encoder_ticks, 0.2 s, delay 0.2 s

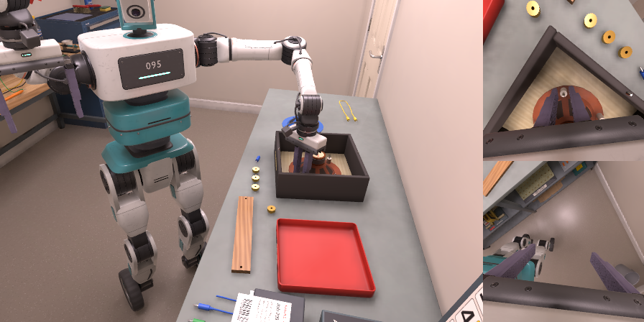R joints -1 120 36 116 -47 103 -139, 297 -325 360, 0 0 -100, 0 -100 0, 128. L joints 94 58 -108 93 -89 75 132, 480 346 40, 0 0 -100, -99 -12 0, 26. Torso joints 399. Base. Camera 1123 -366 717, -68 49 -55, 57 82 2
2037,3413,2452,3366,1512,3219,467,128,3112,2708,815,3109,1033,2896,3547,26,399,0,0,2048

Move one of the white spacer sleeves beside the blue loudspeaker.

2038,3413,2452,3366,1512,3219,467,128,3111,2708,815,3109,1033,2895,3547,13,399,0,0,2048
